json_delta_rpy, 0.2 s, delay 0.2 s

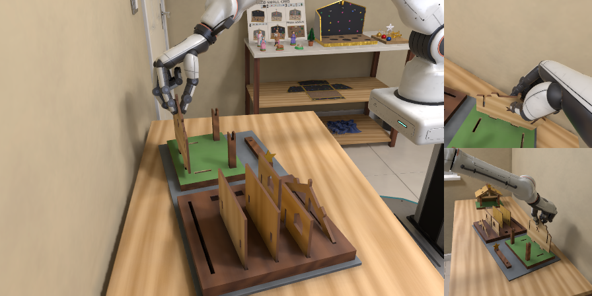R 850 112 187, 7 29 -96, 99 8 9, 0, tips 22 55 176, 34 76 178, 10 77 178, -15 61 80, -31 60 73. Base. Camera 833 994 533, -10 -87 -48, -99 13 -4

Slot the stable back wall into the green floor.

{"arm": {"position": {"x": 0.4, "y": -0.2, "z": -3.5}}}
